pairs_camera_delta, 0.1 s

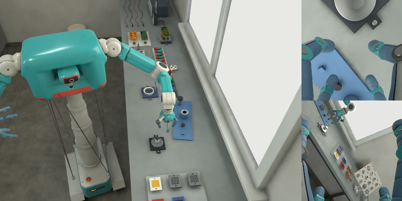R -638 101 1186, 97 -10 22, 24 38 -89, 126, tips 0 -73 123, 72 0 123, 0 72 123, -72 0 123. L 92 147 1513, -1 74 68, -99 7 -9, 62, tips 0 38 124, 38 0 123, 0 -38 124, -38 0 123. Base. Camera 1240, 0 -73 -68

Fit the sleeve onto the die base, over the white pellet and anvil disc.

R: position x=+0 y=+0 z=+0 | L: position x=+26 y=-20 z=+22 rotation rx=+0.1 ry=-6.6 rz=-6.1 thumb thumb_x=+0 thumb_y=+0 thumb_z=+0 index index_x=+0 index_y=+0 index_z=+1 middle middle_x=+0 middle_y=+0 middle_z=+0 ring ring_x=+0 ring_y=+0 ring_z=+0 | base forward=+0 left=+0 turn_left=+0.0
